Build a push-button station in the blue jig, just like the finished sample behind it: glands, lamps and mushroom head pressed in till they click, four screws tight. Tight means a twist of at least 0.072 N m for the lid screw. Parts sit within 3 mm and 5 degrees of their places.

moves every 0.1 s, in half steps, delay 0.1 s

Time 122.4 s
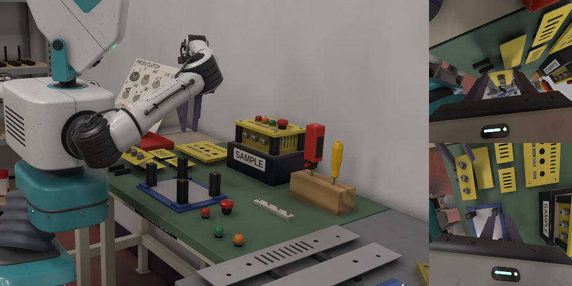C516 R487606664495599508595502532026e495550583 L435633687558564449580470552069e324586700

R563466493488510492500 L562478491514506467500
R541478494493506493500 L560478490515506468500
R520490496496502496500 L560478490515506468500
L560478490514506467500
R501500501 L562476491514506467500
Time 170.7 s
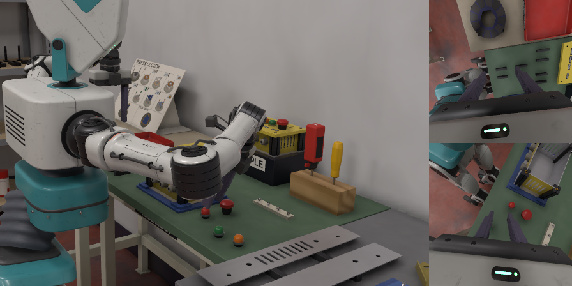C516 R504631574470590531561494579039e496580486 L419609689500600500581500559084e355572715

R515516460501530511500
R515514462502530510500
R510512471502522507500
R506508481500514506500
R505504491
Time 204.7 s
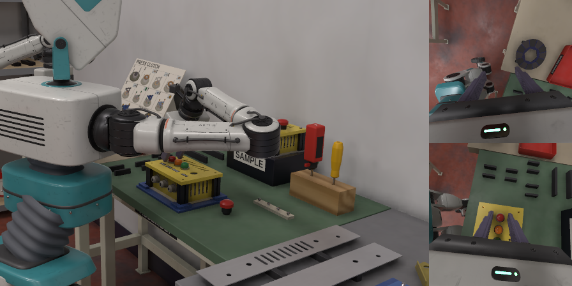C516 R473623646470587540581501559042e531581556 L374609690500600500550500587084e305572687

R559476432500500500511
R568486422
R568494419500498500514
R568506422
R567520423
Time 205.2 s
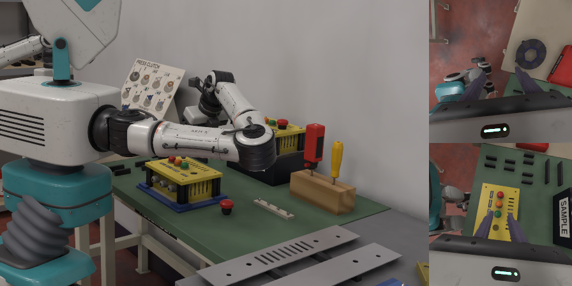C516 R489616628470586541580500559043e525581530 L374609689500600500550500587084e305572687

R564534426
R562544429e450506430
R560550431e452508440
R555550436e458506454
R544540451e470500470
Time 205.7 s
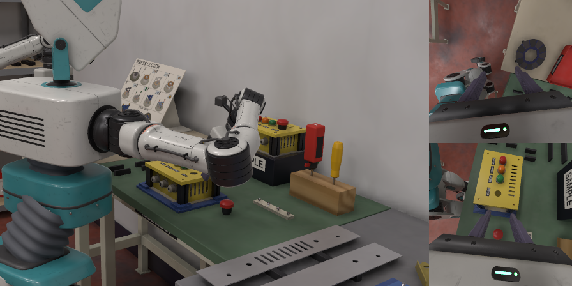C516 R507626607469586541580500560056e510582508 L374609689500600500550500587084e305572687

R530526467
R515514484
hold
hold
hold
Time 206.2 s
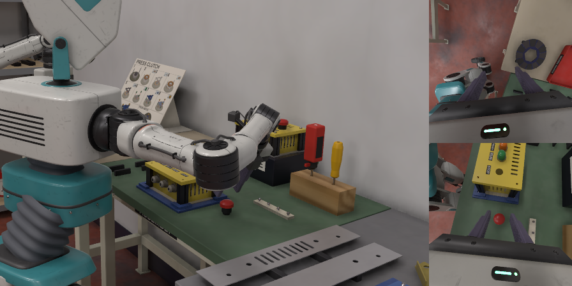C516 R514632600470586541580500560056e505582503 L374609689500600500550500587084e305572687

hold
R499524499
R500548497499502499500
R500550497
R501540499
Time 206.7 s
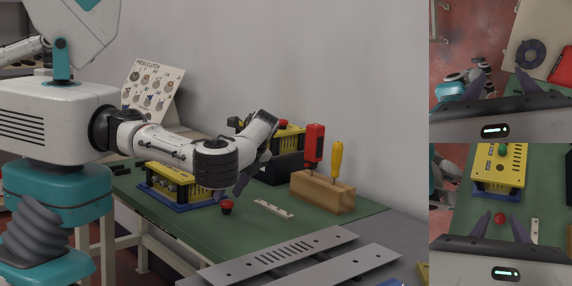C516 R514638599470587540580500559056e505582503 L374609689500600500550500587084e305572687

R500522500
R500508500
hold
R500500500500500500460
R500498500500500500460
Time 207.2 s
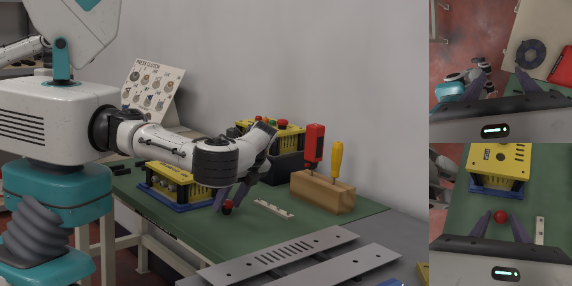C516 R514643599471587540581500559056e505581503 L374609689500600500550500587084e305572687

R500498500500500500460
R500500500500500500460
R500500500500500500490
R500500500500500500490
R500500500500500500490
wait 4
R496472504
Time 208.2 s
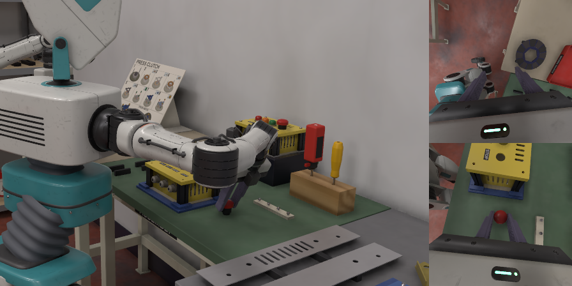C516 R514643599471587540581500559037e505581503 L374609689500600500550500587084e305572687

R489444512
R474428525
R458422540
R451426551
R446436556
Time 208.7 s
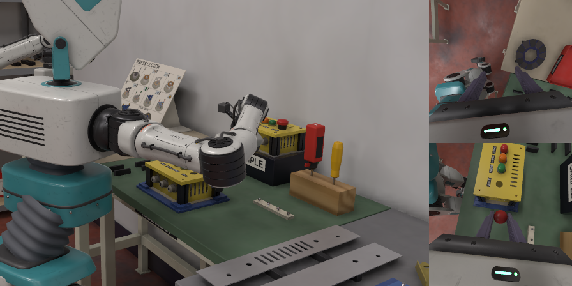C516 R507626606471587540581500559037e508581506 L374609689500600500550500587084e305572687

R438460562
R434486564
R447502552
R464506537
R481504518
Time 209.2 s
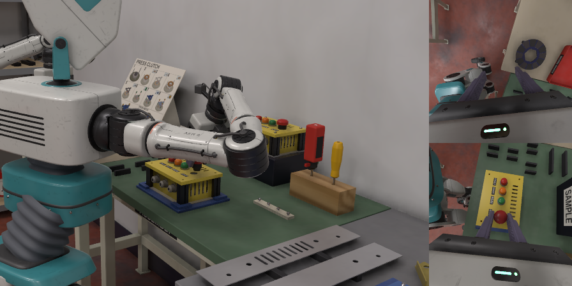C516 R491620622471587539581500559037e521581522 L374609690500600500550500587084e305572687

hold
R500500500
hold
hold
R501514499
R501524499500498500500
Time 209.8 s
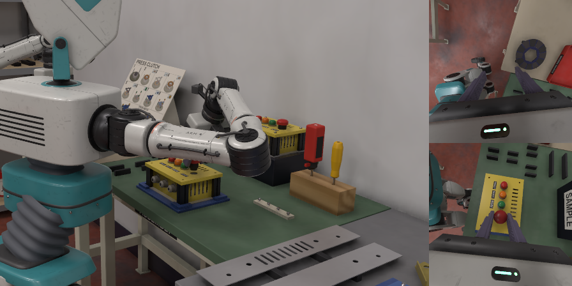C516 R490620623471587540581500559037e522581525 L374609689500600500550500587084e305572687

R500524500
R500520500
R499520501
R499520501
R499522501
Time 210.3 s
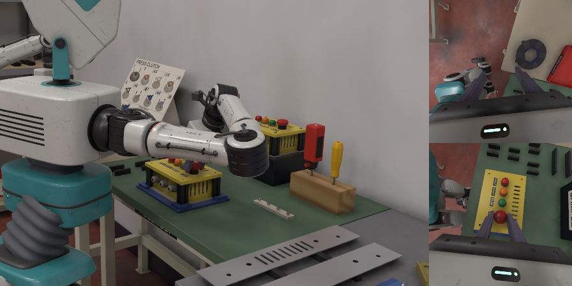C516 R490624623470586540580500560037e521581523 L374609689500600500550500587084e305572687

hold
hold
R500512500
R500504500497500500520
R500502500
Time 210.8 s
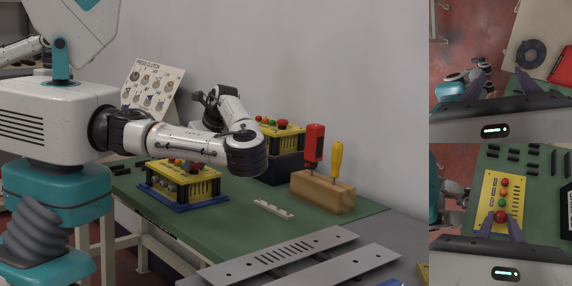C516 R490624623470586541580499560037e521581523 L374609689500600500550500587084e305572687

hold
R500502500497500500500
hold
hold
hold
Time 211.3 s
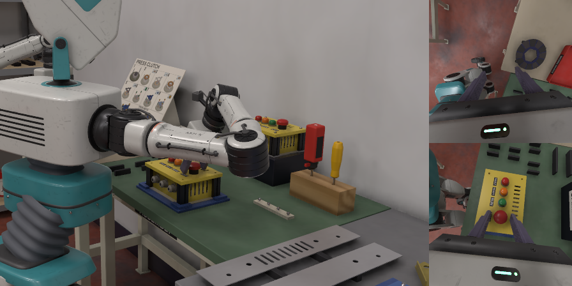C516 R490625623470587540580500560057e521581523 L374609690500600500550500587084e305572687

hold
R500472500
R504446501499500499493
R524440500494500495500
R547450496485500489481
R570486494478500485500
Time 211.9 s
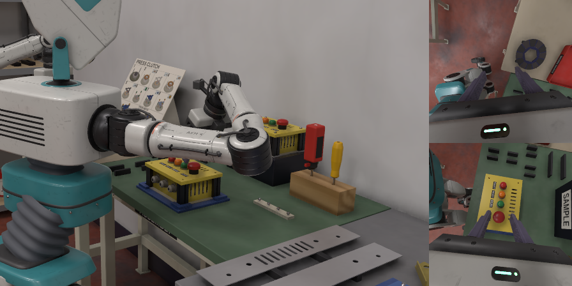C516 R492615623472588538580500560050e523581527 L374609689500600500550500587084e305572687

R589526494474500481493e516494547
R596548492471500479500e514494545
R596556492472500477500
R592564494473502479500
R587568493473502479500
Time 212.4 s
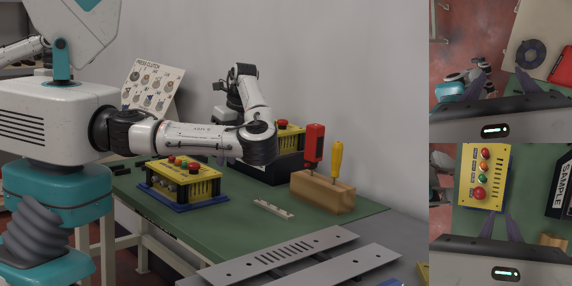C516 R516621621487598516580501560031e528580540 L374609689500600500550500587084e305572687

R583570492475500480500
R576568493479500481497
R559554494482500484500
R539538495488498489500
R521520498495498493500
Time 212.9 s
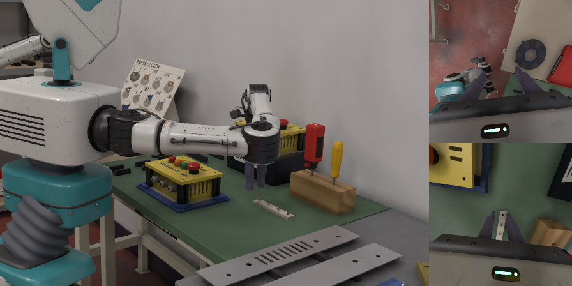C516 R536638620503600494581501559028e530583550 L374609689500600500550500587084e305572687

hold
hold
hold
hold
R500512500500502500500
